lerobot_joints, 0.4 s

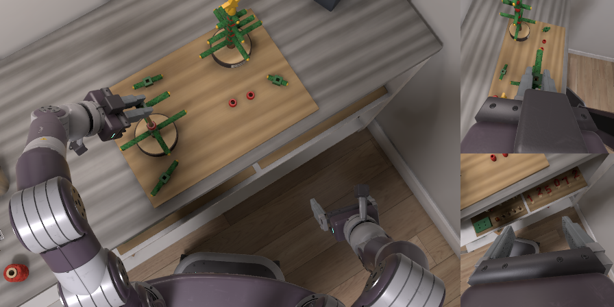R joints 30 -10 44 136 118 31 14, 332 -227 971, 56 21 -80, 35 -94 0, 94. L joints 26 25 3 114 -113 -53 51, 489 213 1073, 43 -60 -67, -81 -59 1, 21. Torso joints 721. Base. Camera 148 8 2163, 22 1 -97, 7 -100 1
{"right_j1.pos": 30.1, "right_j2.pos": -10.0, "right_j3.pos": 44.4, "right_j4.pos": 136.2, "right_j5.pos": 118.1, "right_j6.pos": 31.3, "right_j7.pos": 13.6, "right_grip.pos": 100, "left_j1.pos": 25.7, "left_j2.pos": 24.9, "left_j3.pos": 2.6, "left_j4.pos": 113.8, "left_j5.pos": -113.3, "left_j6.pos": -52.9, "left_j7.pos": 50.8, "left_grip.pos": 23, "t1.pos": 720.8, "forward.pos": 0.0, "left.pos": 0.0, "turn_left.pos": 0.0}

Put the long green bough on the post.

{"right_j1.pos": 30.1, "right_j2.pos": -10.0, "right_j3.pos": 44.4, "right_j4.pos": 136.2, "right_j5.pos": 118.1, "right_j6.pos": 31.3, "right_j7.pos": 13.7, "right_grip.pos": 100, "left_j1.pos": 25.5, "left_j2.pos": 27.6, "left_j3.pos": 5.3, "left_j4.pos": 113.9, "left_j5.pos": -109.4, "left_j6.pos": -50.8, "left_j7.pos": 44.6, "left_grip.pos": 0, "t1.pos": 720.7, "forward.pos": 0.1, "left.pos": -0.1, "turn_left.pos": 0.0}
